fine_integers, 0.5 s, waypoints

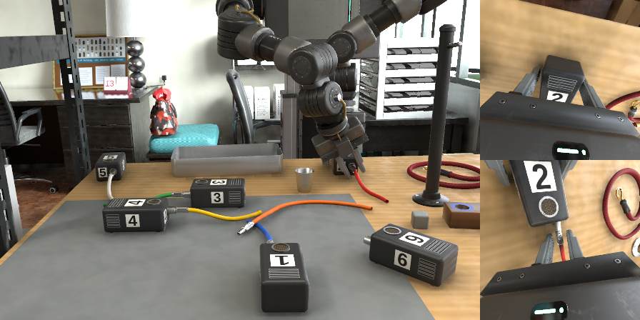R 548 6 24, -27 45 -85, 5 89 45, 26. L 440 -2 20, 15 0 -99, 6 100 0, 74. Base. Camera 1559 -256 348, -96 -1 -28, 0 100 -3
54754,561,2409,274,-27827,-6799,2571,44022,-161,1956,897,29894,-4,7400,0,0,0

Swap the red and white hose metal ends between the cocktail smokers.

54813,541,2362,271,-27835,-6813,0,44133,-126,1911,889,29875,-25,4800,-2,0,0
